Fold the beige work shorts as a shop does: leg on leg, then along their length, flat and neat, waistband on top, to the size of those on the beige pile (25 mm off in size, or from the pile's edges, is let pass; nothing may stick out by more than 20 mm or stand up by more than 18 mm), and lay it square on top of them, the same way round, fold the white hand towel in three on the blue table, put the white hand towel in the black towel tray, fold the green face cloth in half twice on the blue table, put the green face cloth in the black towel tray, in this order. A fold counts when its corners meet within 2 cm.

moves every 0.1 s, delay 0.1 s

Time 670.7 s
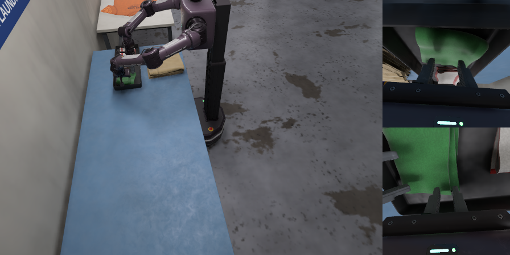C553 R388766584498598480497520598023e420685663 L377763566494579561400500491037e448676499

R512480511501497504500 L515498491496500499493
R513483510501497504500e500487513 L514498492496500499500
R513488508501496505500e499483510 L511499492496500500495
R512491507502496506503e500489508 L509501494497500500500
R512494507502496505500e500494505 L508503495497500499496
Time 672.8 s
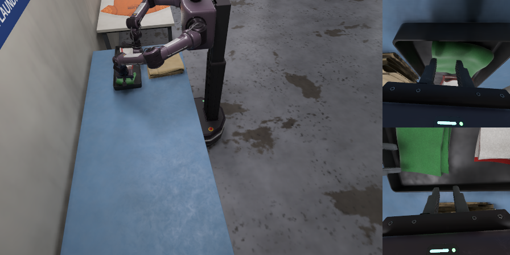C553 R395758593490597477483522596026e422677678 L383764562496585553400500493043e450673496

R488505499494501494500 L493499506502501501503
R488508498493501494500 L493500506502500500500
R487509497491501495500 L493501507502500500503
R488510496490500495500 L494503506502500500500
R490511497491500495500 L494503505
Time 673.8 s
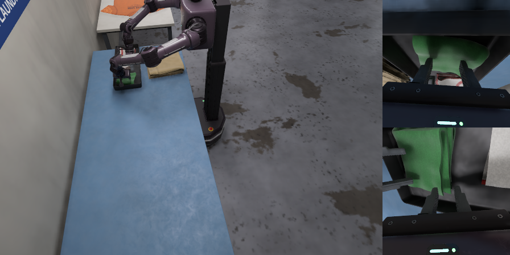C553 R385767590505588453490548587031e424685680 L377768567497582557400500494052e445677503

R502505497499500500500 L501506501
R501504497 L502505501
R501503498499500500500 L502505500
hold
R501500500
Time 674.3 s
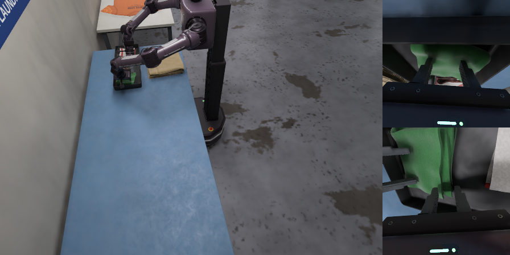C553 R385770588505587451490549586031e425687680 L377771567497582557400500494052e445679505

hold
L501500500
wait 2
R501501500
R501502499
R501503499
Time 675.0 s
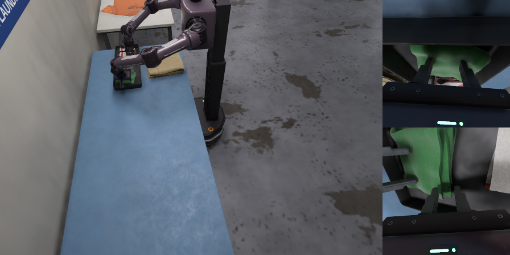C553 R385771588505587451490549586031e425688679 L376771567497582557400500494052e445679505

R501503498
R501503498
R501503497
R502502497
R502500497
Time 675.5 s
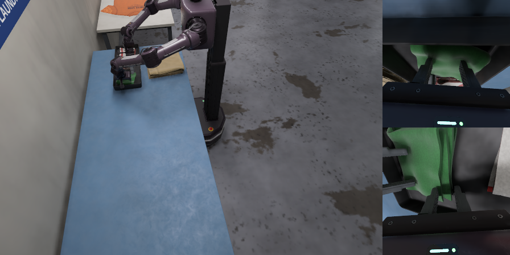C553 R385773587505587451490550586031e424689678 L376771567497582557400500494052e445679505

R502499497
R502499497
R502500497500501500500
R502500498500502500500
R503499498499502500497
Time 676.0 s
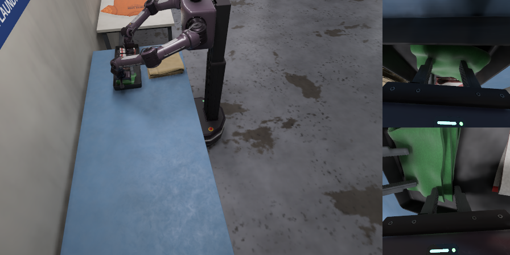C553 R385773585505587451491549586031e424689677 L376771567497582557400500494052e445679505

R503499498499502500490
R503500498500502500490
R502500499500501500490
R502499499500501500506
R502499500
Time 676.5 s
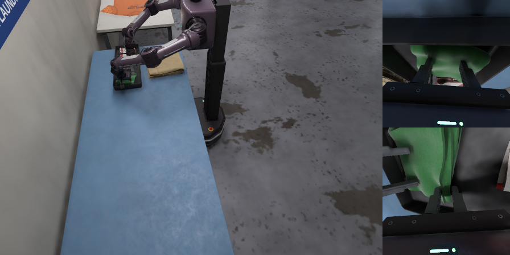C553 R386773584503587450494550586021e425690678 L376771567497582557400500494052e445679505

hold
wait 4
R501499500500501500500
R502499499
R502500499500501500500
R502500499500501500500
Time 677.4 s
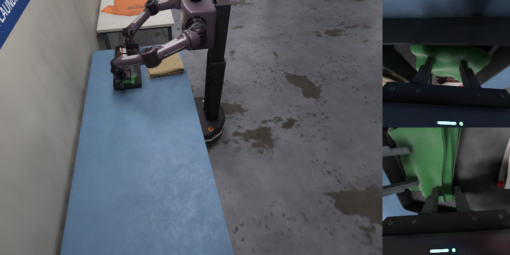C553 R387773584503587450495550587030e425690678 L376771567497582557400500494052e445679505

R502499498500501500500
R502499498500502500500
hold
R502500499
hold
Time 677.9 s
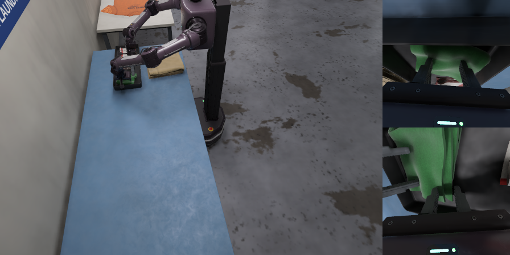C553 R387773583502587450498550587030e425691678 L376771567497582557400500494052e445679505

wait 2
R501499500502500500500
R501500500504500501500
R501500500505500501500
R502500499507500500500
R501500499508501500500
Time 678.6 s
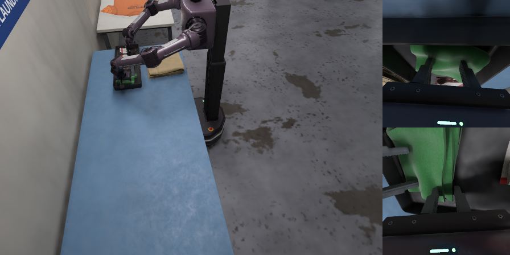C553 R387773583501589455497545589030e424690676 L376771567497582557400500494052e445679505

R501500500508500500500
R501501501508500500500
R501500500507500501500
R501500500506500501500
R501500500505500500500
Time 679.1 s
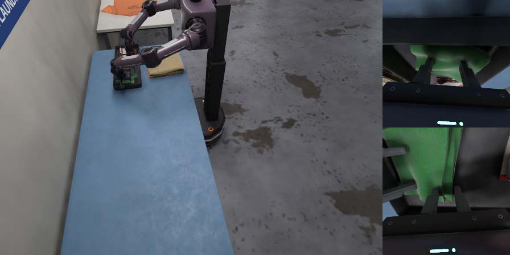C553 R387773582501594467498533594030e421687668 L376771567497582557400500494052e445679505

R501500500503500500500
hold
hold
hold
hold
R501500501498500500500
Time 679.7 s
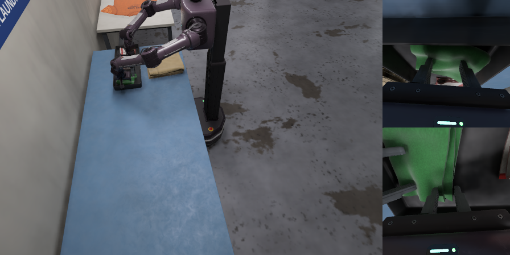C553 R387774582500596472498528596030e420686665 L376771567497582557400500494052e445679505

R501500501496500500500
R501499501494500500500
R501499501493500500500
R501499500492500499500
R501498500491500499500
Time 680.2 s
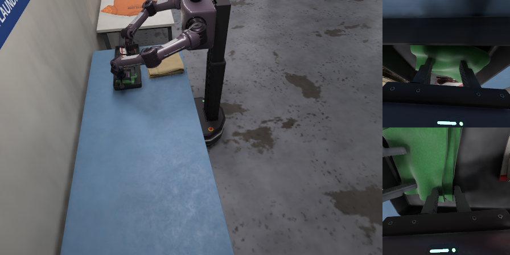C553 R387773583501593463498537593030e422688670 L376771567497582557400500494052e445679505

R501497501492500500500
R501498501493500500500
R501497500494500500500
R501496500495500500500
R501496500496500500500
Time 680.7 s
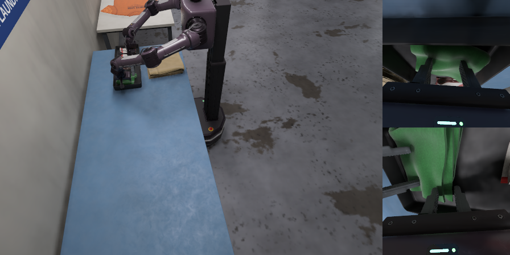C553 R387772583501587451498549587030e425690677 L376771567497582557400500494052e445679505

R501495500496500500500
R501495499497500500500
R501496500497500500500
R501496500497500500500
R501496500498500500500
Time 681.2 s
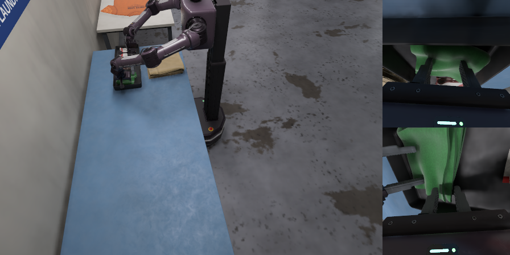C553 R387770583501584445498555584030e426691680 L376771567497582557400500494052e445679505

hold
hold
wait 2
R502499499
R503499499500501500500
R503499499499502500500
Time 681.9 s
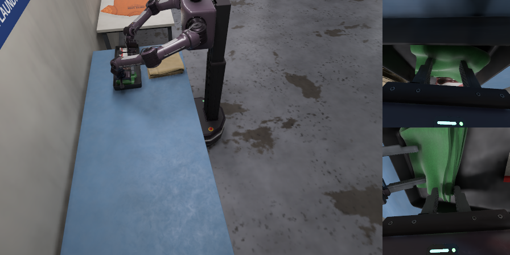C553 R388769582501583444498556583030e427691681 L376771567497582557400500494052e445679505

R503499499499502500500
R503499499500502500500e499498498
R503499499
R503499499500502500500
R503500499
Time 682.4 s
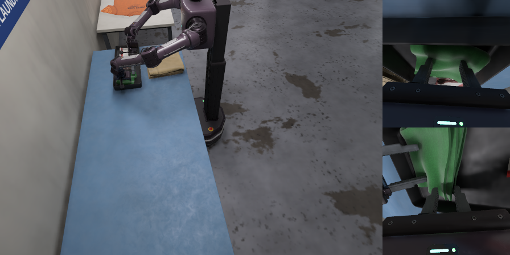C553 R389769582500583444501556583030e427691682 L376771567497582557400500494052e445679505

R503499499500501500500
R503499499500501500500
R502499500500501500500
R501499500500501500500
hold
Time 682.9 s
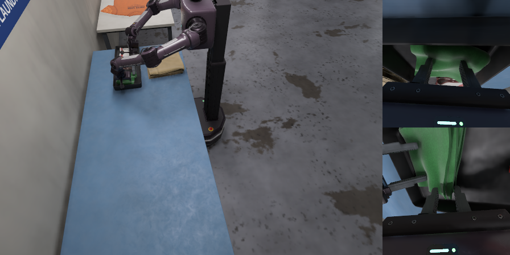C553 R390769581498583444503556583030e427691682 L376771567497582557400500494052e445679505

hold
R501500500501500500500 L501500500501500501500
R501500500503500500500 L501500500502500501500
R501501500505500500500 L501499500502499500500
R501501500506500500500 L501499500502499500500
R501502500506500500500 L502500500503500501500
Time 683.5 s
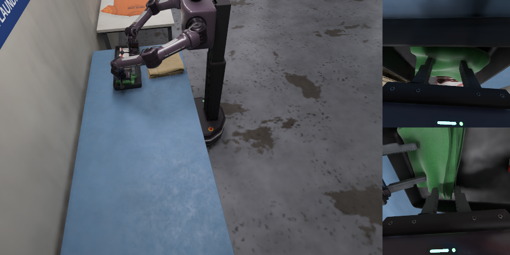C553 R390770581498585448504552585030e426691681 L376771567496581559400500494052e446679504

R501502500506500500500 L502500500503500501500
R501502499507500500500 L501500500503500500500
R501503500508500500500 L501499500503500500500
R501503500508500500500 L501499500503500501500
R500502500507500500500 L501500500504500501500
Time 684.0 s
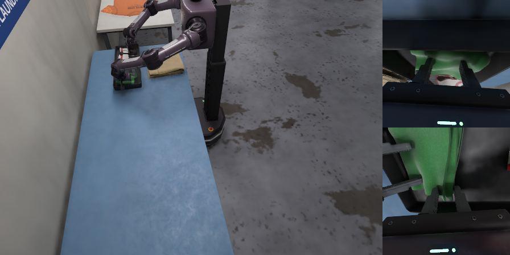C553 R390771581498591459504541591030e423689674 L376771567496577563400500494052e447681503

R501502500507500500500 L502500500503500500500
R501502501507500500500 L502499500503500500500
R501502500506500500500 L501499501
R500502500506500500500 L501500501502500500500
R501502501505500500500 L501500501502500500500
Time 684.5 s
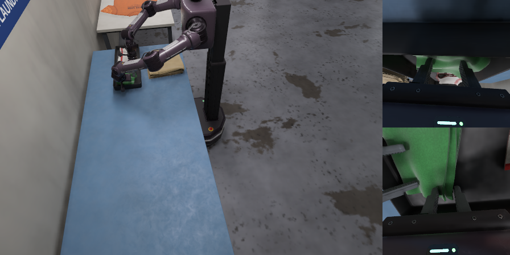C553 R389773581499595470504530595030e421687666 L377771566495574568400499494052e448682502

R501501501504500500500
L501499501501500500500
hold
hold
hold
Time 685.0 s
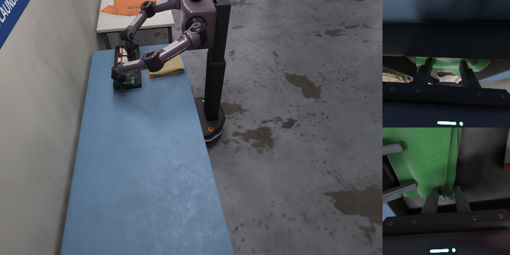C553 R389773581499597477504523597030e420686662 L376771566495572570400500494052e448683502

hold
hold
hold
R501501501
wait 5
R501501501
L501499501499500500500
L501498501
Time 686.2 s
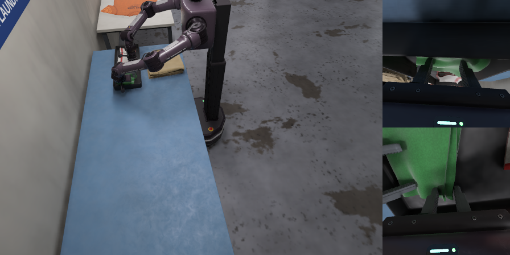C553 R389774581499597477504524597030e420687662 L376771566495572570400500494052e448683502

L501497501
L501495500
L501493500
L501492499
L502491499
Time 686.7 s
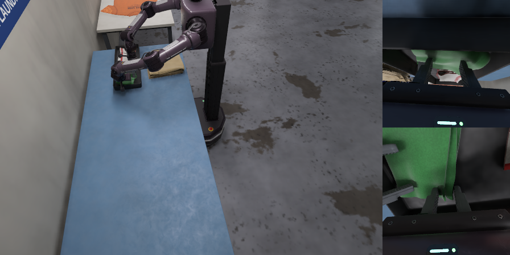C553 R389774581499597476504524597030e420687662 L376768566495572569400500494052e448682501

L502490499
L501490499
L501491500
L501493500
L501496500
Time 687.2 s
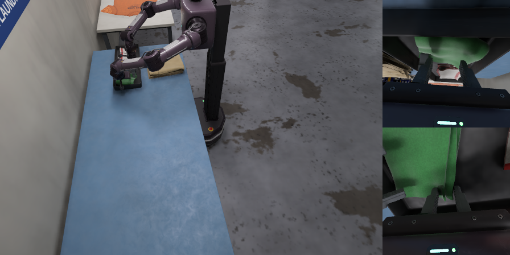C553 R389774581499597476504524597030e420687662 L377764566495572569400500494052e449680499

hold
hold
L502499503500501500500
L502500506500502500500
L502501508500503500500
L502502509500504500500
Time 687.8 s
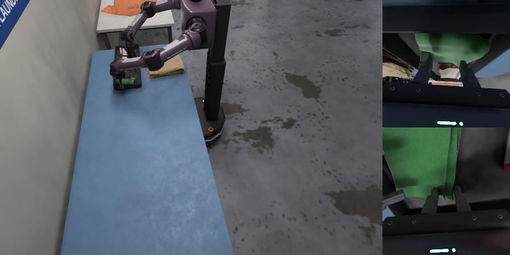C553 R389774581499597476504524597030e420687662 L377763567496572569400500495052e448679500

L502503509500504500500
L502505507500504500500
L503506505500504500500
L502506504500503500500
L501508502
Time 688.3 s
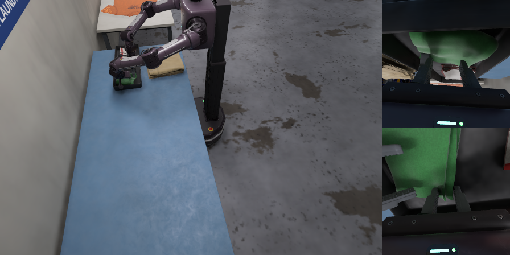C553 R389774581499597476504524597030e420687662 L377766570502572569400500503052e445680505

L501509501
L501508501
L501506501
hold
hold
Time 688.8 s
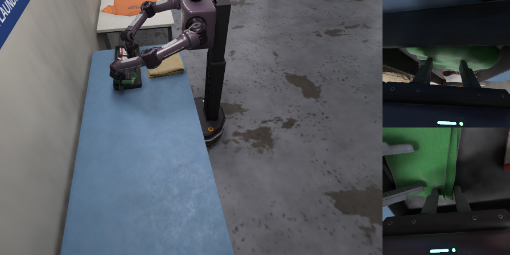C553 R389774581499597476504524597030e420687662 L377770571503572570400500504052e444682508

L502500501
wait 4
R501499501
R501498501
R501497501
R501495501
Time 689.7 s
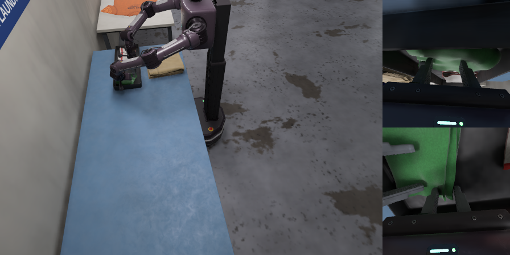C553 R389774581499597477504524597030e420687662 L377771571503572570400500504052e444683508

R501494502
R501492503
R501490503500499501500
R502485505501498502500
R504480509502497504500
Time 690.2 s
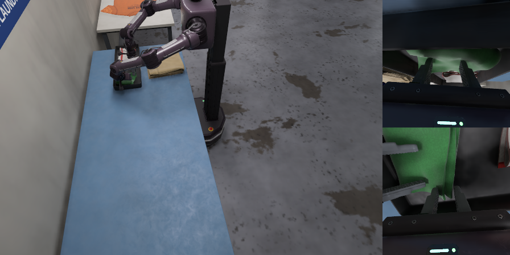C553 R389769582498597477503523597030e420685664 L377771571503572570400500504052e444683508

R507477511502496504500
R510477511501496504500
R511481509501496504500
R512487507502495505500
R513491505503495505500
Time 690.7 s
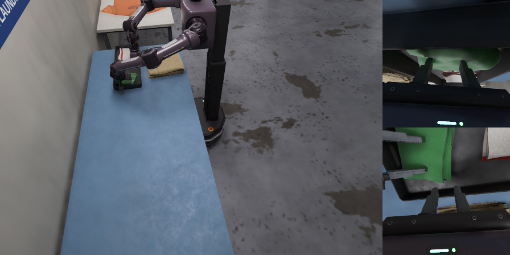C553 R394758587492597479494520598030e420680671 L377771571503572570400500504052e444683508

R513493504503495505500
R514494503502495505500e499490503
R514496503501496505500e498483500
R512497503502497504500e498488500
R510498503501497503500
